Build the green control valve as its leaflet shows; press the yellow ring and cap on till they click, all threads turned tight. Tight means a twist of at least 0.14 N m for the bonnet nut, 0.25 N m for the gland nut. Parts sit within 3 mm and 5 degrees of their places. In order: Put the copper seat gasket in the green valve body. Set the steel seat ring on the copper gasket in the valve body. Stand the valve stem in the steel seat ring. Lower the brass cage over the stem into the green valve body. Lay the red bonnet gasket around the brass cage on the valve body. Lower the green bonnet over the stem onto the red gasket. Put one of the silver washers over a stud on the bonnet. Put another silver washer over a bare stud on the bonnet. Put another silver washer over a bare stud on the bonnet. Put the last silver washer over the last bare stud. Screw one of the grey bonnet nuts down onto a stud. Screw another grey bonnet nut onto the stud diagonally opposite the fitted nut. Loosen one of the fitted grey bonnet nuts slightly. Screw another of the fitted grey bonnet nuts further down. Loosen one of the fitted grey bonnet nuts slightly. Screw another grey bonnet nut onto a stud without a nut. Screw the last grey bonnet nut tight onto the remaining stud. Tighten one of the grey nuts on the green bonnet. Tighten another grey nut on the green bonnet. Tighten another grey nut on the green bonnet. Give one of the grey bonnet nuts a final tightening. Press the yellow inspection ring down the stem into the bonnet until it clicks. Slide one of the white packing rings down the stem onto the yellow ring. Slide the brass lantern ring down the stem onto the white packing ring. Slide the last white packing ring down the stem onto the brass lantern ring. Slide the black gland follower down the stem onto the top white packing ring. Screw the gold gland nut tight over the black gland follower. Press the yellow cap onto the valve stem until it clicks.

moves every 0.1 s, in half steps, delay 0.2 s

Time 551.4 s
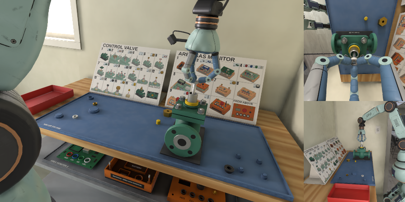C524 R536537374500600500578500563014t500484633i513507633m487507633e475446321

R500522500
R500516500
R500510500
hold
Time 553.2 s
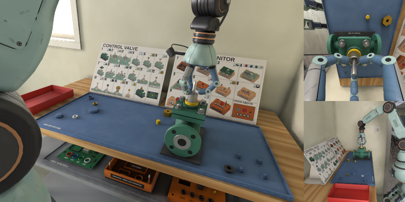C524 R536546374500600500578500563025t500480633i518510633m482510633e477447323

R500450500
R495438504t500498500i502501500m499501500
R471452518
R443478534m499501500
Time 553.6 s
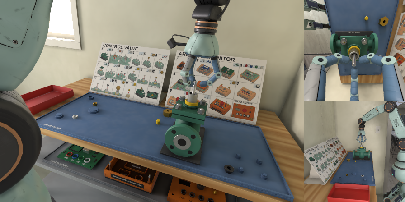C524 R536538374500600500578500563025t500479633i518510633m482510633e475446321

R425508547
R420530551
R422540550500500500500
R421544548
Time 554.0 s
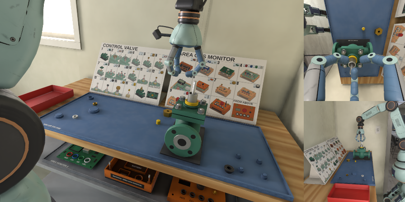C524 R523536382500600500578500563029t500478633i520511633m481511633e470444320

R421544548
R421544548
R421544548
R422544550
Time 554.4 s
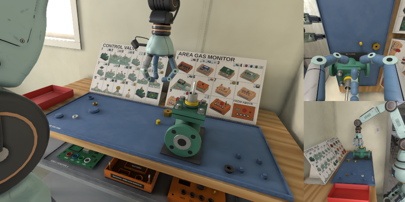C524 R506545393501600500578500563029t500478633i520511633m481511633e467445324

R422544550
R423542548
R423544548
R421544548
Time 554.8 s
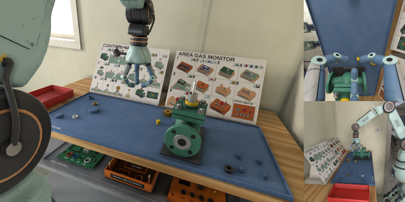C524 R488555404501600500578500563029t500478633i520511633m481511633e464448332

R422544550
R422544550
R423544548
R423544548
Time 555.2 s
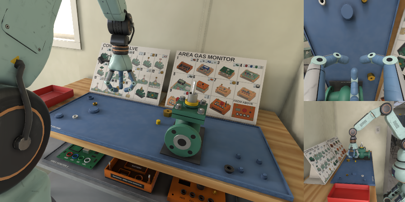C524 R473563414500600500578500563029t500478633i520511633m481511633e461454342

R424544549
R422544550
R425542547
R429540543
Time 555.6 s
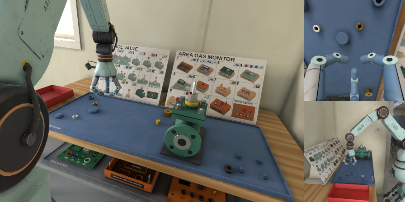C524 R453574426500600500578500563029t500478633i520511633m481511633e455462353

R445530533
R460522524
R480512513
R495502504500500500500
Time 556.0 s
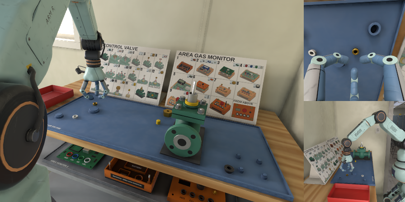C524 R439582434500600500578500563029t500478633i520511633m481511633e448471362

hold
R500500500
R500504500
R500520500
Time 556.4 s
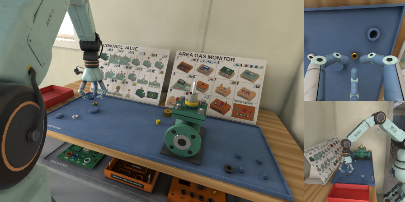C524 R438583435500600500578500563029t500478633i520511633m481511633e446473364

R503534501
R503534501
R501526502
R500514500
